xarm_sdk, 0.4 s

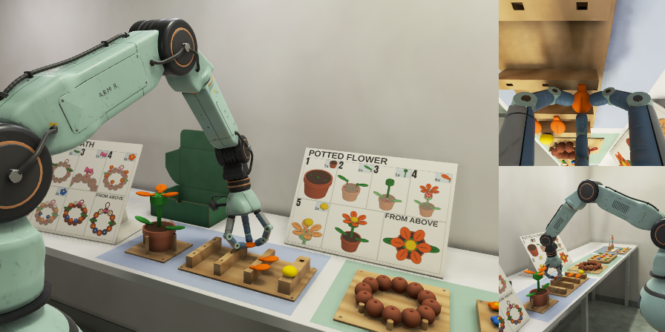R 566 -91 36, -2 -24 -97, 87 -49 11, 28, tips 0 -21 132, 18 10 132, -21 12 133. Base. Camera -310 -501 457, 88 42 -21, 44 -90 3
arm.set_servo_cartesian([566.1, -90.7, 36.4, 173.7, 12.5, 59.2])
arm.set_gripper_position(166)
arm.move_thumb(0.0, -21.1, 132.5)
arm.move_index(17.7, 10.2, 132.3)
arm.move_middle(-21.0, 11.7, 132.8)
base.move(0.0, 0.0, 0.0)

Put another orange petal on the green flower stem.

arm.set_servo_cartesian([566.0, -90.3, 38.2, 174.6, 11.3, 59.3])
arm.set_gripper_position(78)
arm.move_thumb(0.0, -16.2, 130.3)
arm.move_index(10.2, 6.1, 128.2)
arm.move_middle(-11.5, 6.7, 128.3)
base.move(-0.1, 0.0, 0.0)
